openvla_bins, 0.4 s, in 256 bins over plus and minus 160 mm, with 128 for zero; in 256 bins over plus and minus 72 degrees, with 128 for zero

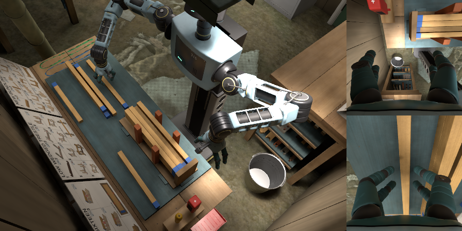R -385 -207 1639, -5 49 87, -79 51 -34, 38, tips 18 -27 131, 19 27 131, -19 27 131, -19 -27 131. L 146 140 1130, -5 50 87, -60 -71 37, 112, tips 19 66 131, 19 -66 131, -19 -66 131, -19 66 131. Base. Camera 1414, 5 -49 -87

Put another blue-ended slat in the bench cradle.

127 136 140 128 128 128 87 128 128 128 128 128 128 128 128 128 128 128 128 128 128 128 128 128 128 255 128 128 128 128 128 128 128 128 128 128 128 128 128 128 128
